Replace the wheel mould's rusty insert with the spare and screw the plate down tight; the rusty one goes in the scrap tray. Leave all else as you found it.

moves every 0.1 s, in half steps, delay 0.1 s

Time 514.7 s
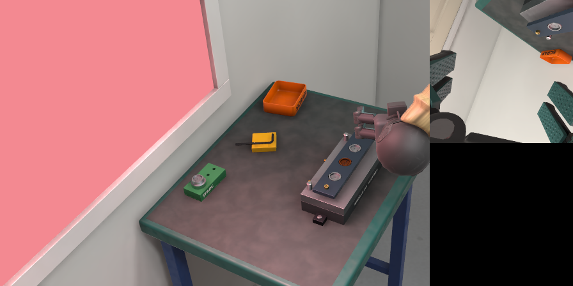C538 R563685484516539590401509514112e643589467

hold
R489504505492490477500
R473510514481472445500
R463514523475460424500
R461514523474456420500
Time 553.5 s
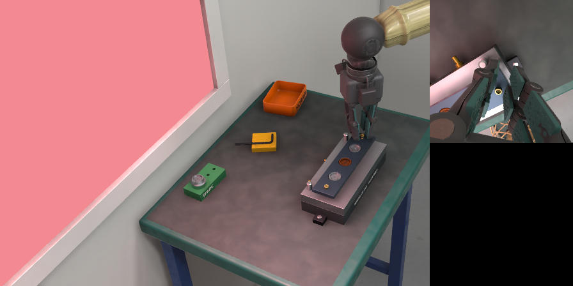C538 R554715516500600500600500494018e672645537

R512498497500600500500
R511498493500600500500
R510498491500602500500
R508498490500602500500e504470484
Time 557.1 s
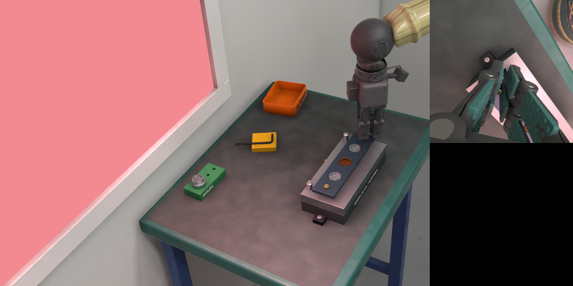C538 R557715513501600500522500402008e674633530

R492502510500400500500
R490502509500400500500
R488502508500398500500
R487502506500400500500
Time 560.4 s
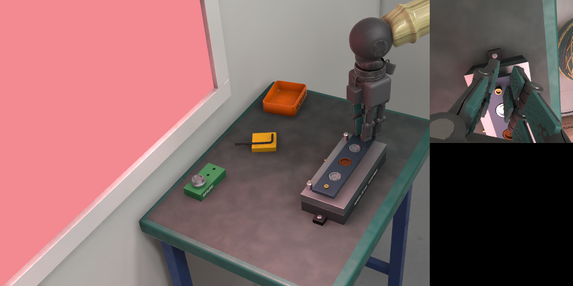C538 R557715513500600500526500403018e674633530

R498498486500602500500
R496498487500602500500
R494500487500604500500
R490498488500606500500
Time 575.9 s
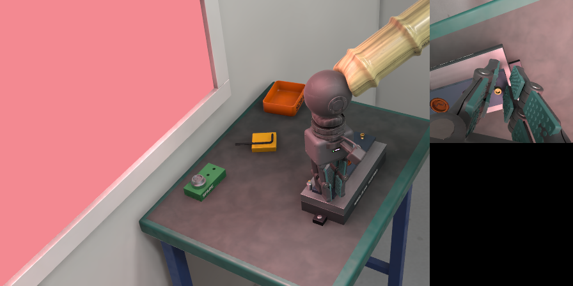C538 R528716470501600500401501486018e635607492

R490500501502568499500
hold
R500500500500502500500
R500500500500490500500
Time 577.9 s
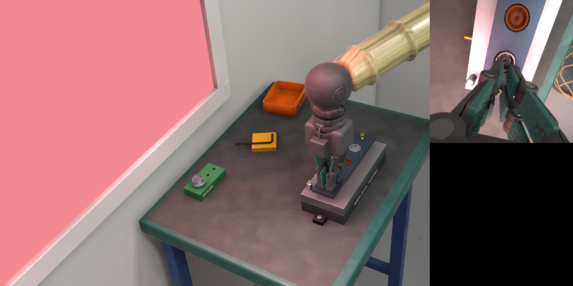C538 R530715478501600501590500456008e639643525

R485502500498398501500
R485502498501396502500
R486502495501396502500
R488502493500394500500
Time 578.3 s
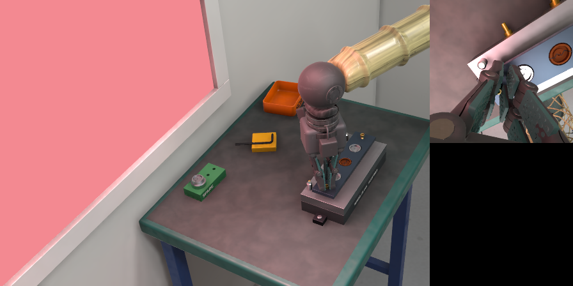C538 R527715478500600501595500532008e636651528

R489502491500394500500
R490502488498392501500
R492502488498394501500
R496502487498394501500
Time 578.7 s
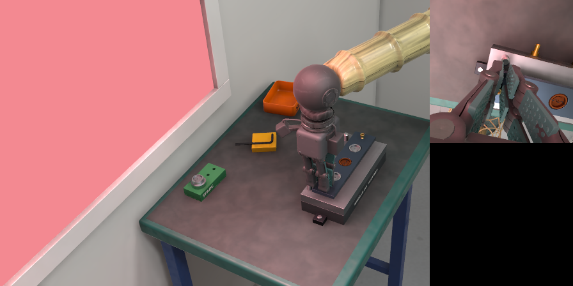C538 R524715476500600500542499591008e632658529

R498502486498394501500
R501502487500402500510
R502502491500438500500
R501502496498478501500
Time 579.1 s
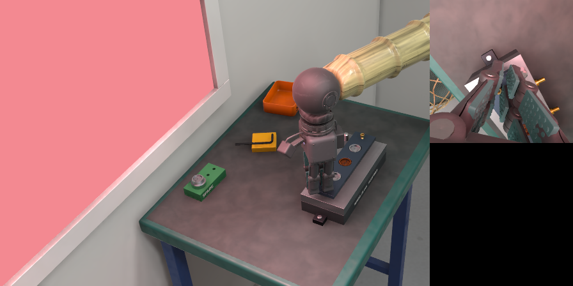C538 R524715473500600501470499596018e631663530

hold
hold
hold
hold
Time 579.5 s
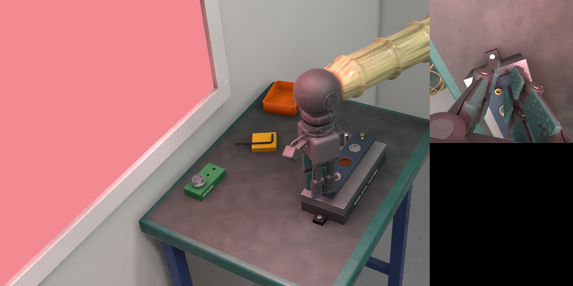C538 R524715473500600500467500594018e631663530

R500500506500544500500
R499500511500588500500
R499498513500604500500e510480497
R504500513500606500500
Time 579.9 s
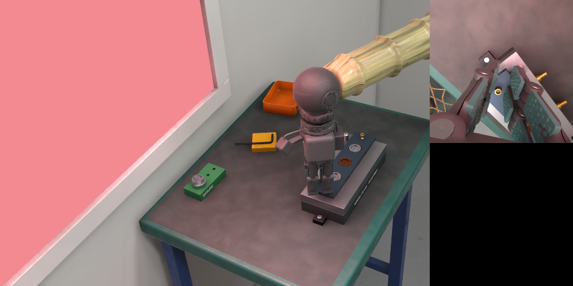C538 R524715475500600500519500598018e632660529

R506500513500606500500
R507498511500606500500
R510498506500604500500
R512500505500604500500
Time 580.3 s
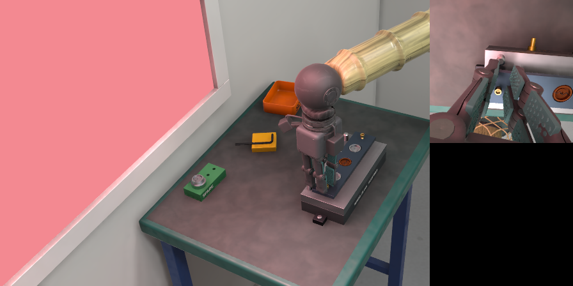C538 R526715477500600500584500554018e635653528

R514498505500604500500
R513500501500602500500
R512500499500602500500
R512498497500600500500
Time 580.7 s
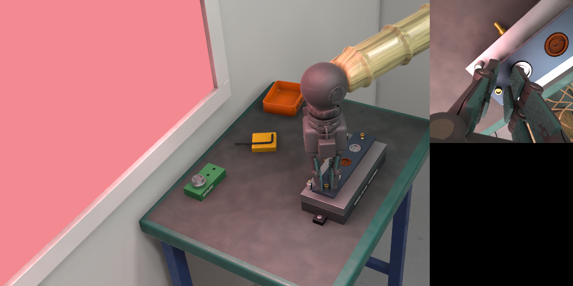C538 R529716478500600501598500479018e639645526

R511498495500602500500
R510498491500602500500
R509500487500604500500
R507500488500604500500
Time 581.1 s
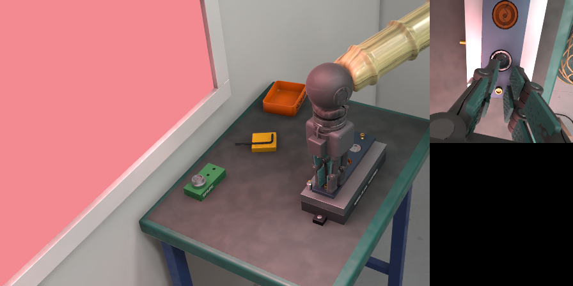C538 R531716476500600501554501416018e640635521

R505498488500604500500
R503498487500606500500
R498498486500606500500
R496498487500606500500
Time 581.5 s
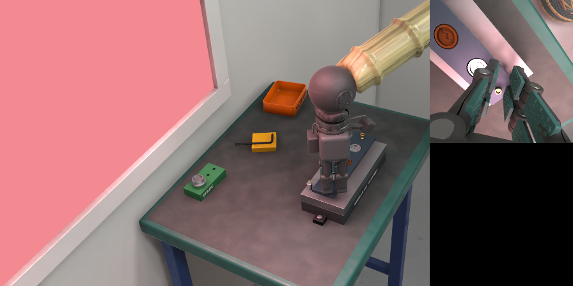C538 R531716473501600500476501403018e640625513

R494500487500606500500
R490500488500610500500
R487498491500612500500
R486498494500614500500e483446430
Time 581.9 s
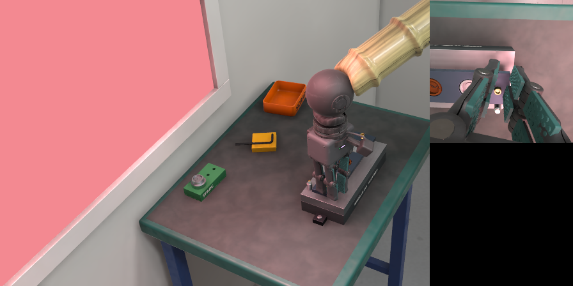C538 R529716471501600500412501452018e637614502

R486498495500616500500
R487498497502610499482
R492500500502570499500
R498500501500526500500
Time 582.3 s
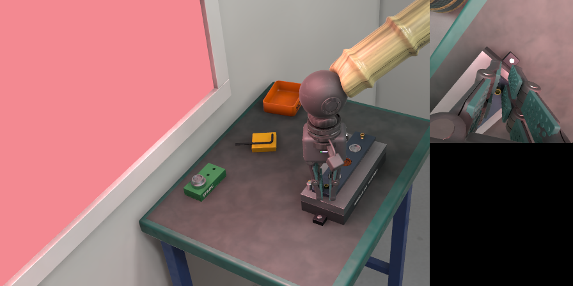C538 R527716470501600500403501525008e633605487

hold
R501500502500494500500
R506500500500454500500
R511500501500408500500
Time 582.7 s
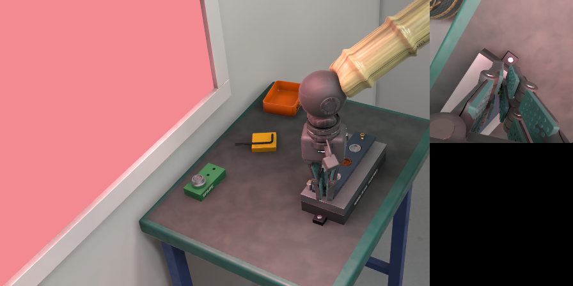C538 R527716470501600500401501513008e634606490

R514500505500388500500
R514500506498384501500
R511500509498384501500e519552567
R510500512498386501500
